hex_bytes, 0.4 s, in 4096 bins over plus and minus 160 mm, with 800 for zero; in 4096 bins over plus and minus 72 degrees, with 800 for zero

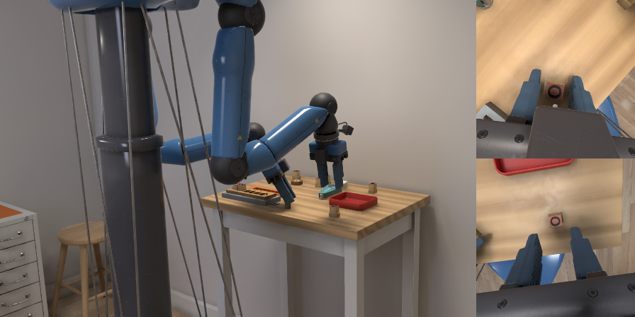R 249 372 1520, 11 99 13, 75 0 -66, 37. L 139 442 1637, 46 88 -9, -19 0 -98, 37. Base. Camera 475, -1 19 98, 100 4 0

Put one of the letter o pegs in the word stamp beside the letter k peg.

8008008008008008009B57FD80080A800800800FFF800800800
